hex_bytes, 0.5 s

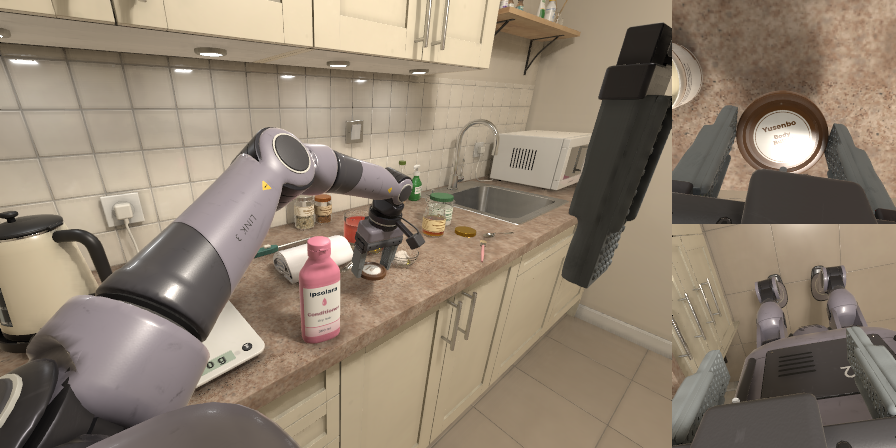R 144 60 76, 0 100 0, 59 0 -81, 94. L 83 352 617, -14 97 19, 88 3 48, 71. Camera 1332, 0 37 93, 100 0 0

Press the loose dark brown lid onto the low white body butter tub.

80080080080080080000086967270893B89B3B259D
